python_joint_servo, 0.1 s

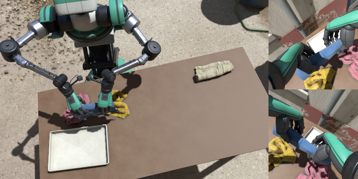R joints 116 42 -111 105 71 -45 70, 566 -46 974, 0 27 -96, 98 17 5, 32, tips 17 20 125, 21 68 126, 4 66 126, -12 62 122, -27 61 110. L joints 73 37 -58 103 53 -73 52, 571 46 974, -1 -25 -97, -98 18 -4, 37, tips 16 -15 125, 20 -68 126, 4 -66 126, -12 -63 122, -28 -60 109. Torso joints 229. Base. Camera 1036 279 2154, -42 -2 -91, 10 99 -7
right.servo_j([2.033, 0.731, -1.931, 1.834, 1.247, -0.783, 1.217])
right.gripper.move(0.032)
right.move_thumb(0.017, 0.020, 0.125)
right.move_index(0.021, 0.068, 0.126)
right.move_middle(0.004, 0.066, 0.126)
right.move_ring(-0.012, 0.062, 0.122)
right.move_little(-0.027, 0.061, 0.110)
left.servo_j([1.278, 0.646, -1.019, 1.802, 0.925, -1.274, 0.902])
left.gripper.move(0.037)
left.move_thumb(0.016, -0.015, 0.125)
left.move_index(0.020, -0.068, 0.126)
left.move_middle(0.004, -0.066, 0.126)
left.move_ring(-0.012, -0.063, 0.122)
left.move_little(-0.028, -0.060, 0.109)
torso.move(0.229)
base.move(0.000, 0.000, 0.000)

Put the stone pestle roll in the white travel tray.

right.servo_j([2.037, 0.734, -1.930, 1.841, 1.244, -0.787, 1.221])
right.gripper.move(0.017)
right.move_thumb(0.018, 0.050, 0.116)
right.move_index(0.020, 0.053, 0.121)
right.move_middle(0.004, 0.057, 0.123)
right.move_ring(-0.012, 0.058, 0.120)
left.servo_j([1.279, 0.648, -1.018, 1.808, 0.925, -1.278, 0.906])
left.gripper.move(0.022)
left.move_thumb(0.017, -0.047, 0.117)
left.move_index(0.020, -0.051, 0.121)
left.move_middle(0.004, -0.056, 0.123)
left.move_ring(-0.012, -0.058, 0.121)
base.move(0.001, -0.008, 0.002)
